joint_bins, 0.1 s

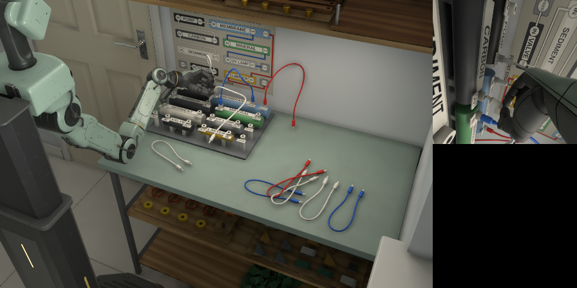R joints -3 30 85 -46 -62 -32, 793 -140 127, 16 -89 -42, 98 20 -6, 0, tips 21 46 131, 25 64 131, 8 52 83, -14 49 74. Torso joints 582. Base. Camera -678 -902 1249, 67 35 -65, 43 -90 -4

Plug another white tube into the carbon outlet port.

126 126 127 118 133 132 1 128 128 127 128 128 128 128 128 128 128 128 128 128 128 128 128
